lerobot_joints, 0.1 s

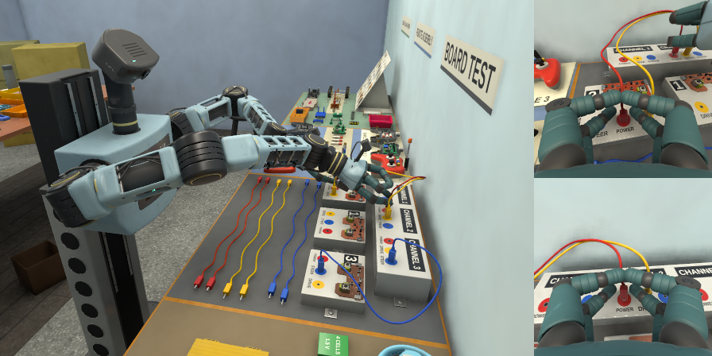R joints 112 -8 -121 57 -123 55 2, 721 46 112, 91 -5 -41, -7 -100 -2, 0, tips 19 -4 109, 19 8 109, -19 17 131, -19 -17 131. L joints 114 67 -116 126 -150 47 -11, 583 207 78, 90 -17 -41, -18 -98 1, 0, tips 19 4 109, 19 -8 109, -19 -17 131, -19 17 131. Torso joints 484. Base. Camera 612 -814 539, -21 88 -43, 97 22 -1
{"right_j1.pos": 112.0, "right_j2.pos": -8.2, "right_j3.pos": -121.1, "right_j4.pos": 57.0, "right_j5.pos": -122.5, "right_j6.pos": 55.0, "right_j7.pos": 1.9, "right_grip.pos": 0, "right_thumb_x.pos": 18.6, "right_thumb_y.pos": -4.2, "right_thumb_z.pos": 109.3, "right_index_x.pos": 18.6, "right_index_y.pos": 8.2, "right_index_z.pos": 109.1, "right_middle_x.pos": -18.6, "right_middle_y.pos": 16.7, "right_middle_z.pos": 131.0, "right_ring_x.pos": -18.6, "right_ring_y.pos": -17.3, "right_ring_z.pos": 130.6, "left_j1.pos": 114.0, "left_j2.pos": 67.2, "left_j3.pos": -116.5, "left_j4.pos": 126.4, "left_j5.pos": -150.4, "left_j6.pos": 46.5, "left_j7.pos": -10.8, "left_grip.pos": 0, "left_thumb_x.pos": 18.6, "left_thumb_y.pos": 4.2, "left_thumb_z.pos": 109.2, "left_index_x.pos": 18.6, "left_index_y.pos": -8.0, "left_index_z.pos": 109.2, "left_middle_x.pos": -18.6, "left_middle_y.pos": -17.1, "left_middle_z.pos": 130.8, "left_ring_x.pos": -18.6, "left_ring_y.pos": 17.3, "left_ring_z.pos": 130.6, "t1.pos": 483.6, "forward.pos": 0.0, "left.pos": 0.0, "turn_left.pos": 0.0}

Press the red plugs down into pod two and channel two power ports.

{"right_j1.pos": 112.2, "right_j2.pos": -8.3, "right_j3.pos": -120.6, "right_j4.pos": 55.5, "right_j5.pos": -121.6, "right_j6.pos": 54.8, "right_j7.pos": 0.1, "right_grip.pos": 0, "right_thumb_x.pos": 18.6, "right_thumb_y.pos": -3.1, "right_thumb_z.pos": 107.6, "right_index_x.pos": 18.6, "right_index_y.pos": 5.2, "right_index_z.pos": 107.3, "right_middle_x.pos": -18.6, "right_middle_y.pos": 17.0, "right_middle_z.pos": 131.1, "right_ring_x.pos": -18.6, "right_ring_y.pos": -17.2, "right_ring_z.pos": 130.7, "left_j1.pos": 114.0, "left_j2.pos": 67.2, "left_j3.pos": -116.5, "left_j4.pos": 126.4, "left_j5.pos": -150.4, "left_j6.pos": 46.5, "left_j7.pos": -10.8, "left_grip.pos": 0, "left_thumb_x.pos": 18.6, "left_thumb_y.pos": 3.2, "left_thumb_z.pos": 107.9, "left_index_x.pos": 18.6, "left_index_y.pos": -5.5, "left_index_z.pos": 107.7, "left_middle_x.pos": -18.6, "left_middle_y.pos": -17.2, "left_middle_z.pos": 130.8, "left_ring_x.pos": -18.6, "left_ring_y.pos": 17.9, "left_ring_z.pos": 130.3, "t1.pos": 483.6, "forward.pos": 0.1, "left.pos": -0.1, "turn_left.pos": 0.0}
